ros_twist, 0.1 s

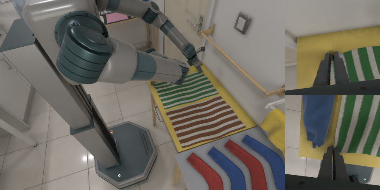R 371 201 774, 0 0 -100, 0 -100 0, 4. L 757 183 778, 51 -1 -86, -1 -100 1, 10. Base. Camera 132 -585 1641, 12 63 -77, 95 -30 -9

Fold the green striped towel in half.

right_twist: {linear: {x: 0.000, y: 0.000, z: -0.005}, angular: {x: 0.00, y: 0.00, z: 0.00}}
right_gripper: {position: 0.007}
left_twist: {linear: {x: 0.000, y: 0.000, z: 0.000}, angular: {x: 0.00, y: 0.00, z: 0.00}}
left_gripper: {position: 0.005}
cmd_vel: {linear: {x: 0.000, y: 0.000}, angular: {z: 0.00}}
